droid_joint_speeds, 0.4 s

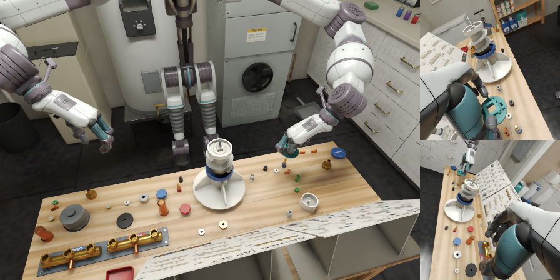R joints 41 78 -35 117 98 -60 -29, 527 -354 333, 0 1 -100, 53 85 1, 49, tips 21 23 153, 34 93 155, 9 93 155. L joints 50 62 -58 100 101 -62 -52, 545 283 149, -13 -2 -99, -22 98 0, 27, tips 24 -25 134, 25 -90 136, 9 -56 78. Torso joints 564. Camera 1079 -138 835, -68 15 -72, 23 97 -2

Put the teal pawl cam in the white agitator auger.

[0.00, 0.00, 0.00, 0.00, 0.00, 0.00, 0.00, 0.58, 0.000, 0.000, 0.000, 0.000, 0.000, 0.000, 0.000, 0.000, 0.000, 0.27, -0.24, -0.04, 0.16, -0.07, -0.27, 0.22, 0.90, 0.000, 0.000, 0.000, 0.000, 0.000, 0.000, 0.000, 0.000, 0.000, -0.001]
